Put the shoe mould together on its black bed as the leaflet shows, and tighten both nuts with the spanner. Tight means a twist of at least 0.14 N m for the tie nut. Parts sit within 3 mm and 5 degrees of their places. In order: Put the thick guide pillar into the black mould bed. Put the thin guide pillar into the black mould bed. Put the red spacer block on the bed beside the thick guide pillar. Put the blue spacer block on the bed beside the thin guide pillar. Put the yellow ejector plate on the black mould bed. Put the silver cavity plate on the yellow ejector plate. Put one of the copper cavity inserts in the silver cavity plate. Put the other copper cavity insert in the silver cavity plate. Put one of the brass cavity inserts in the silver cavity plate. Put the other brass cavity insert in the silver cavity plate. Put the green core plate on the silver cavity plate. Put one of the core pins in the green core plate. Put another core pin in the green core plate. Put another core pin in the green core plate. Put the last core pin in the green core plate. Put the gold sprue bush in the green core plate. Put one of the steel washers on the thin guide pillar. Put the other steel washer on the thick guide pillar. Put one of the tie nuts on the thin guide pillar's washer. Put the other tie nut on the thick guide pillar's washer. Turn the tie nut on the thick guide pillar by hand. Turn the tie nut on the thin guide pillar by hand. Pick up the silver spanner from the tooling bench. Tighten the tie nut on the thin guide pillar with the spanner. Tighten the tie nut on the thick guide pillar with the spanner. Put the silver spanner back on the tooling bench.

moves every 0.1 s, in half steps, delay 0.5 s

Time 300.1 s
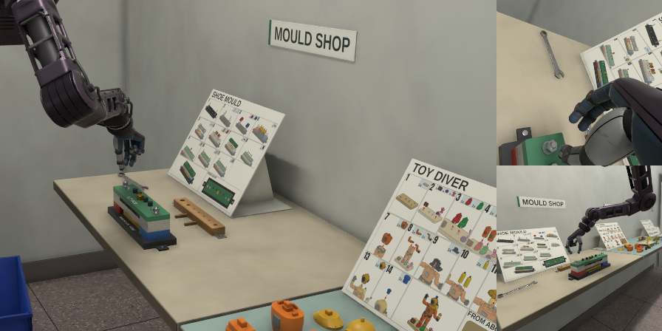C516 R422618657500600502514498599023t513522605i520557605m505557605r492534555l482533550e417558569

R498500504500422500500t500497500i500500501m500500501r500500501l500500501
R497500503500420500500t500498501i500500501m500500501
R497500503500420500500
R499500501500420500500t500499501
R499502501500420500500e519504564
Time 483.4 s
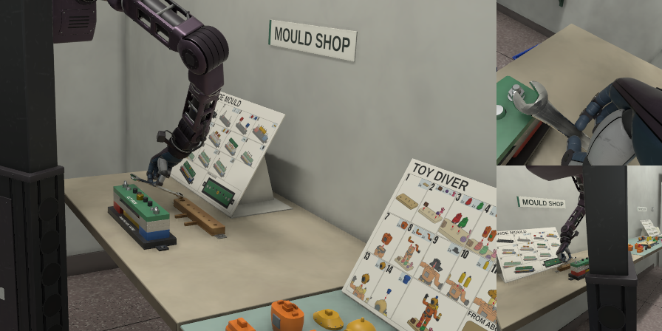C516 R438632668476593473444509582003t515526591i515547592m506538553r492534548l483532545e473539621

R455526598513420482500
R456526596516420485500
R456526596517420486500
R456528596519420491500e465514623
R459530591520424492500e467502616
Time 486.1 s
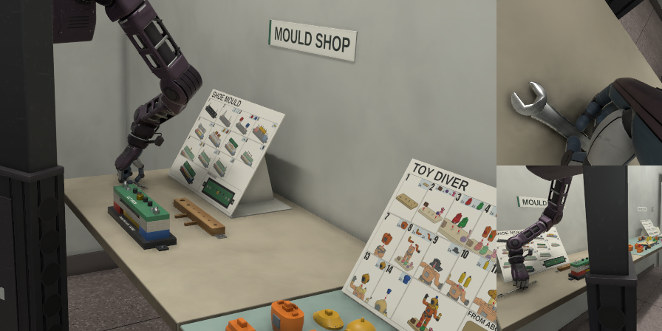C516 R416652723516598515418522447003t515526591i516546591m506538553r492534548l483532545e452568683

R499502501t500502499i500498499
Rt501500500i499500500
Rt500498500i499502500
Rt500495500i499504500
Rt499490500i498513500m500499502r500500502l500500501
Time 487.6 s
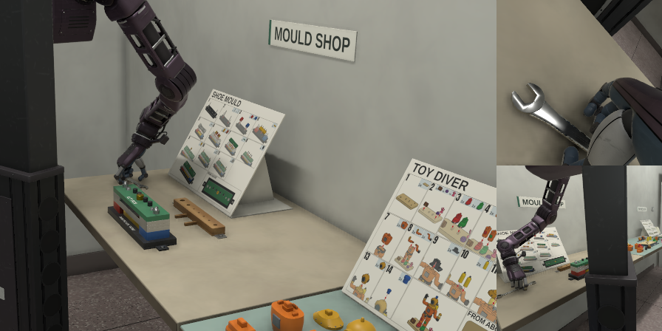C516 R416652724513599509419515444024t513516591i513567589m505536561r492534553l483532549e450568686

Ri499501503r500500501
Ri499500503
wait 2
Ri499500503
R501502501
R503498503
R503488503i500500502
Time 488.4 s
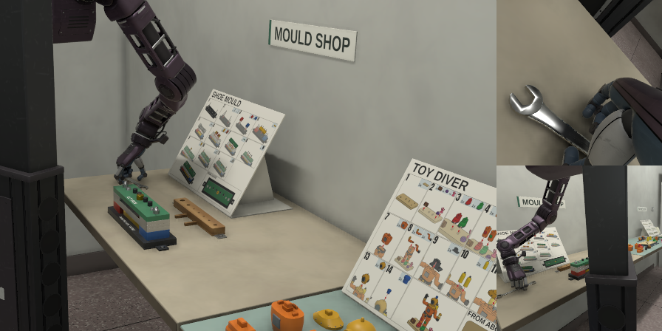C516 R415651724512599509419515444022t513516591i513564591m505536562r492534555l482532550e450568686

R500476503i500499501
R499456499i500498499
R499440493i500499498e543472496
R498428483e557454502
R497424470e559450499
R497426462i500500499e554454490
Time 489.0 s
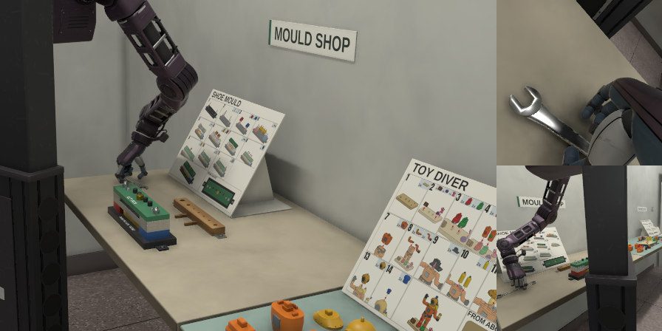C516 R416648724513599509419515444022t513516591i513564594m505536562r492534555l482532550e452567685

R496434457e547456489
R495452466
hold
R499496496
R499500501
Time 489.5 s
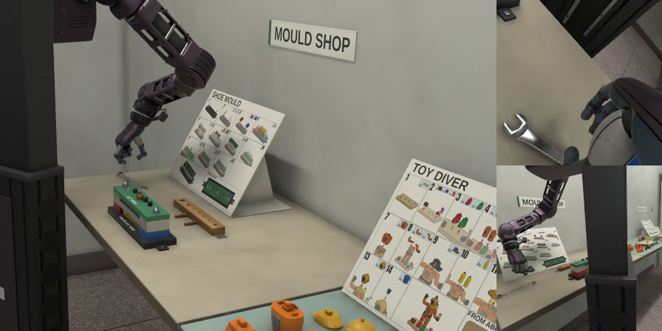C516 R416630718513599510419516444021t513516591i513563592m505536562r492534555l482532550e466557684

hold
hold
hold
hold
hold
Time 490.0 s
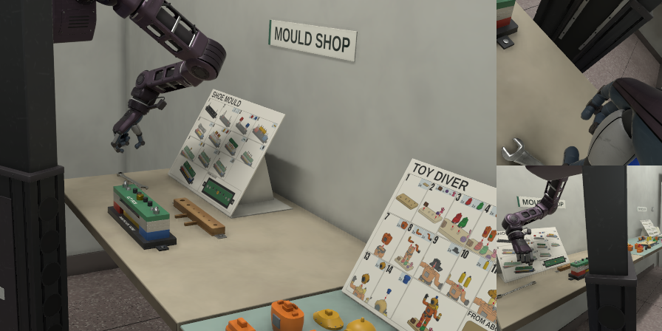C516 R415624714513599509419516444021t513516591i513563592m505536562r492534555l482532550e470553682

hold
hold
hold
hold
hold
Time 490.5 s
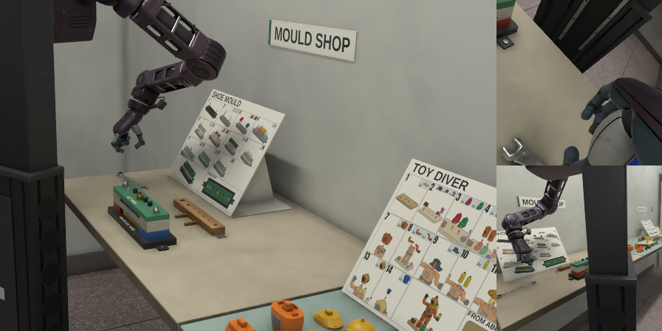C516 R415624714513599509419516444021t513516591i513563592m505536562r492534555l482532550e470553682

hold
hold
hold
hold
hold
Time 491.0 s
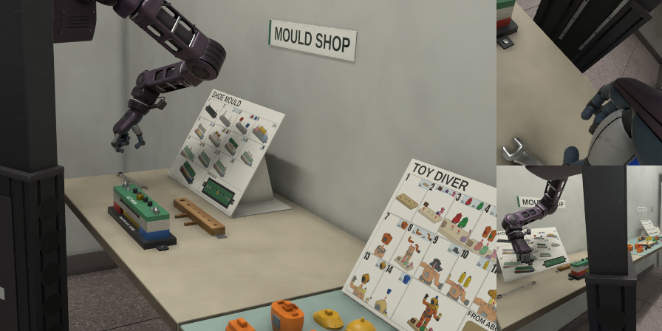C516 R415624714513599509419516444021t513516591i513563592m505536562r492534555l482532550e470553682

done
